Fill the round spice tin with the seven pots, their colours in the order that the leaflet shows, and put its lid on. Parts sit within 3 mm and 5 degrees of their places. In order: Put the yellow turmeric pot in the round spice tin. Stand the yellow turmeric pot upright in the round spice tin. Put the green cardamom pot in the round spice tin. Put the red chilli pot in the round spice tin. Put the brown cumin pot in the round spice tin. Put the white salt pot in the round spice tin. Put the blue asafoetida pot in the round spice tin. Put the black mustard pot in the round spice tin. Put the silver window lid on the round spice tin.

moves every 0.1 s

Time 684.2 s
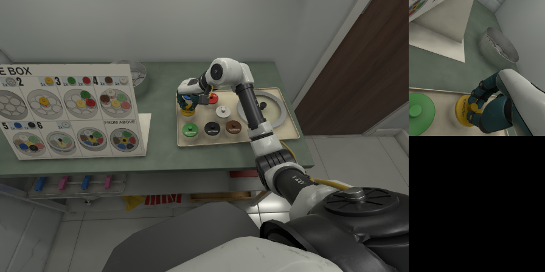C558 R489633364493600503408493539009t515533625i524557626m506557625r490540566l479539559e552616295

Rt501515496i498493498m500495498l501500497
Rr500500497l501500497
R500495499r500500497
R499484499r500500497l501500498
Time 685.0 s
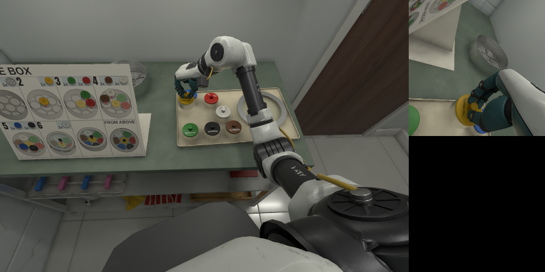C558 R487618368494600503409493540007t515535625i525557626m506557625r490540559l479539553e550611301

R485479541500502500500r500501498l500501498
R482490547500502500500
R483495548r500501498
R483497548501502500500
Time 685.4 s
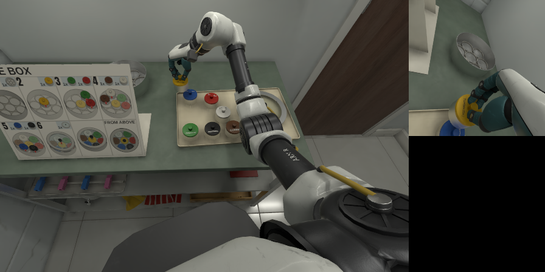C558 R481614387494600502409494542007t515535625i525557626m506557625r490541557l478540552e539599312

R484497547501502500500r500501499l500501499
R485498543501503500500
R488498534r499502499l500501499
R494498517
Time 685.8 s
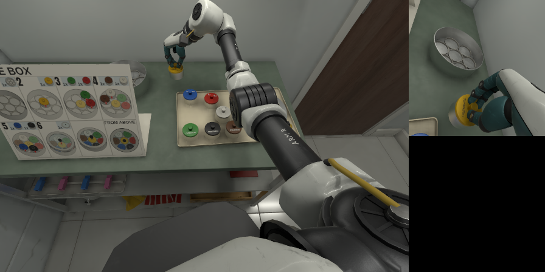C558 R476614402494600502411494544007t515535625i525557626m506557625r490542556l478541551e531583321

R498498505
hold
hold
hold
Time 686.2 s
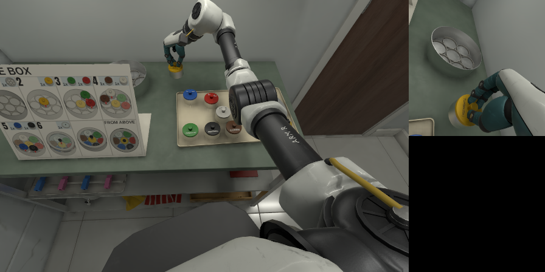C558 R476614403494600503411494544007t515535625i525557626m506557625r490543556l478542551e530581322

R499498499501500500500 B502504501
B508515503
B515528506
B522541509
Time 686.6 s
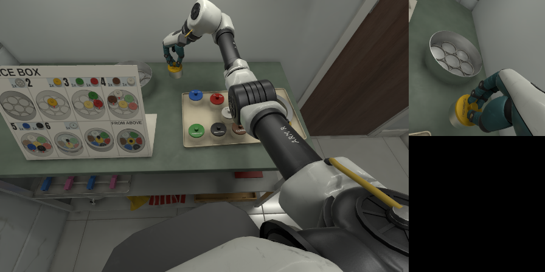C558 R474614403494600504411493544007t515535625i525557626m506557625r490543556l478542551e530581322

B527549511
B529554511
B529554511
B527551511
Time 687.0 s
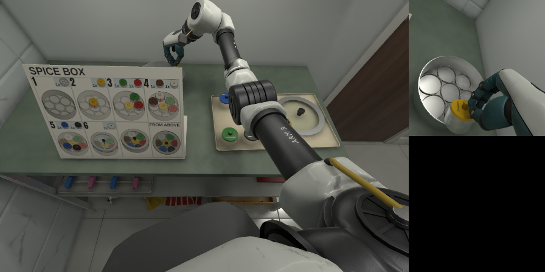C558 R475614403494600504411493544000t516543622i523552624m506553624r490543556l478542551e534581322

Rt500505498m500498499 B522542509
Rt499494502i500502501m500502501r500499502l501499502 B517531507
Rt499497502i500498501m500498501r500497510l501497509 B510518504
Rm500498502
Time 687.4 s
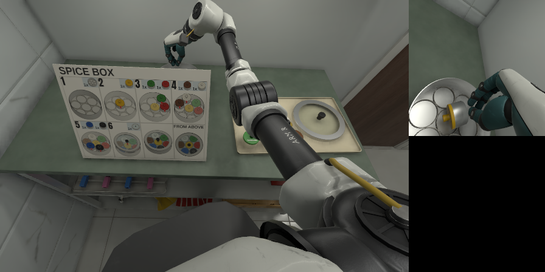C558 R477614403495600504411494544000t515540624i524553625m506553625r490540562l479539556e533581322

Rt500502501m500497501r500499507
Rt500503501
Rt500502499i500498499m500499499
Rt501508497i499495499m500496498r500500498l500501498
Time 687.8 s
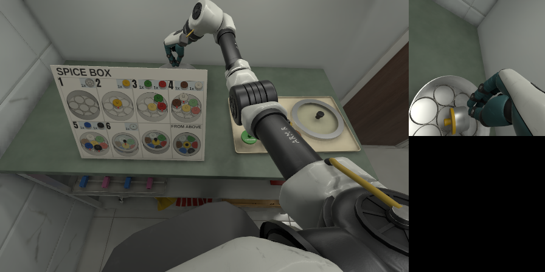C558 R475614403494600503411493544000t515541624i524551625m506551625r490540566l479539560e530581322

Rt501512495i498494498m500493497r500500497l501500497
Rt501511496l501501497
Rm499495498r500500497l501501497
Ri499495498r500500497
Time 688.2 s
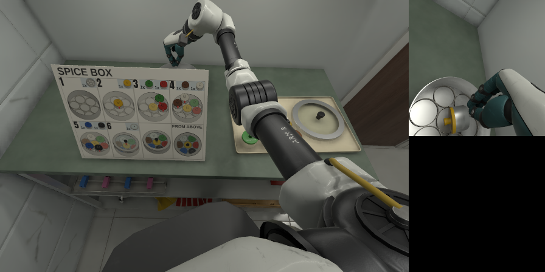C558 R475614403494600504411493544000t515542624i523550625m506549625r490540562l479540556e530581322

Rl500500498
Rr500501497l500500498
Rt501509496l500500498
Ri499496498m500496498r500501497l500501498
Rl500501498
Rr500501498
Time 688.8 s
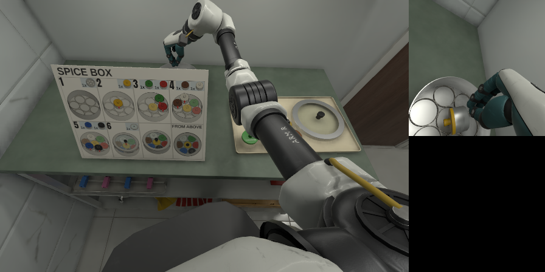C558 R475614403494600504411493544000t515543623i524550625m506549625r490541557l478541552e530581322

Rl500501499
Rr500501499l500501499
Rt501508497m499497498r500501499
hold
Rt501505498i500501501
Rt500490502i502516504m499491488r500500501
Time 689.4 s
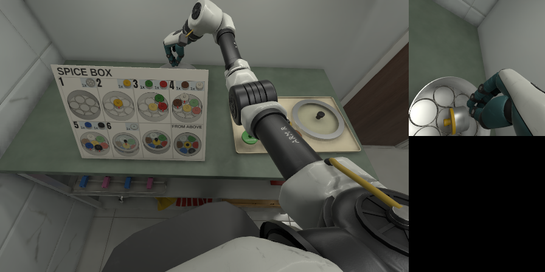C558 R475614403494600504411493544000t515543623i524552626m505549624r490543556l478542551e530581322

Rt500470504i500537503m499488471r500499504l500499501
Rt498454502i494548499m499493458l501498503
Rt500459499i491541495m501503464r500499505l501497505
Rt501473496l501498506
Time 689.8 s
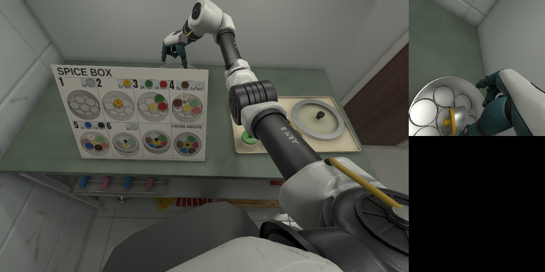C558 R475614403494600504411493544060t515497626i518602625m505542579r490541561l479539555e530581322

Rt501485496i496508497m501503495
Rt500493498i498502499m500501497r500500502
Rr500500502l500500502
R500499498501498499500t500509501i499489502m501500498r500499504
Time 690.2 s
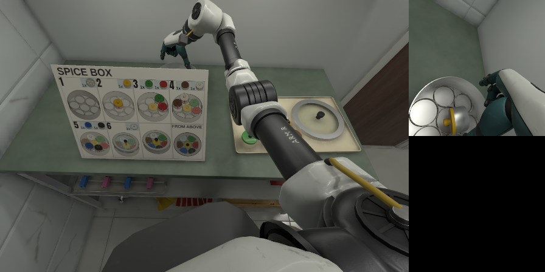C558 R475614403494600504411493544072t515488623i515606624m505544575r490541564l479539559e530581322

R500501497503495498500t500512502r500499503
R500504496506491497500t500508501i500491501
R500507495508487496500t500505500i500495500
R501508495509485495500t500501500i500499500
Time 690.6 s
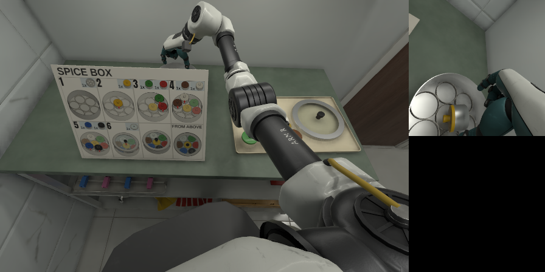C558 R476617403498599512405494531054t515499625i515593625m507544574r490540566l478539559e530582322

R501509494510484495500t500506501i500494501m500500498r500500499l500501499
R502509494511484495500t500501500i500498500m499500500r499500500l501500500
R502508495511484496500t500506500i500494500m500500499r500500499l501500500
R502508495511483497500t500508500i500492500m500500497r500500497l501500498
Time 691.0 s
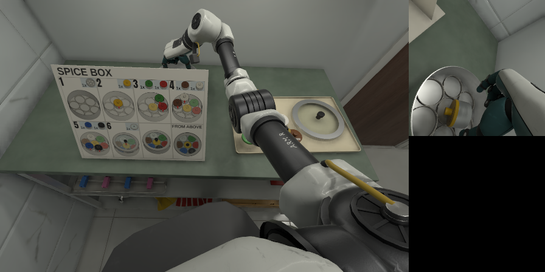C558 R477621402500597526400497508048t515503625i515589626m506544574r490540566l479539559e531586320

R502508495511483498500t500499500i500503500m500500501r500500501l500500501
R502509495510484498500r500500501l500500501
R502508495509486499500
R502505496507489500500
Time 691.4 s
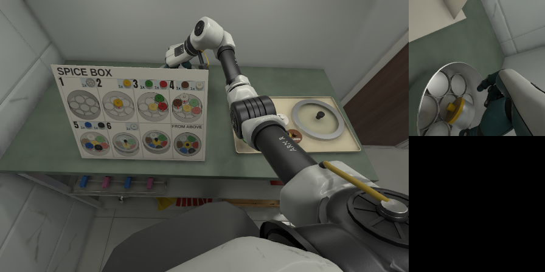C558 R477625401495592538401500487051t516502625i515592626m506544575r490540566l479539559e532590318

R501502497504494500500
hold
hold
R499508500t500501500i500498500
R499518502t500502500i500497500m500500499
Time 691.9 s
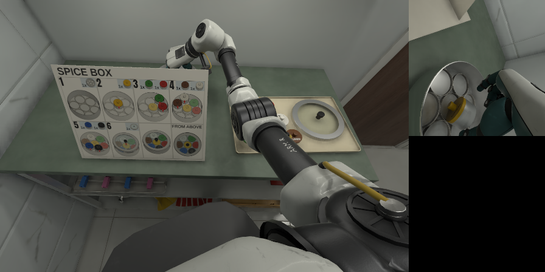C558 R478626401493591540401500484051t515502625i515592626m506544575r490540566l479539559e533591318

R498525503i500499500
R498523503t500502500i500497500
R498519502t500500499i500501500
R499513501t500502500i500497500r500500499
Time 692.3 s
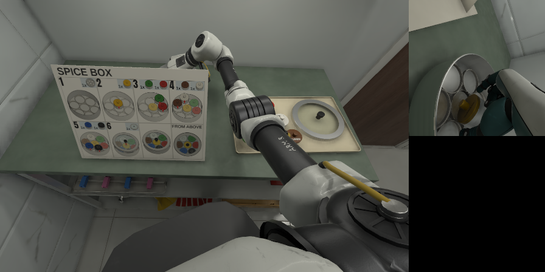C558 R477636403493592540401500484048t515504625i515589626m506544574r490540566l479539559e531589318

R499506500t500499500i500501500m500500501r499500500
Rr500500501
Rr500500501
Rt500503500i500497500
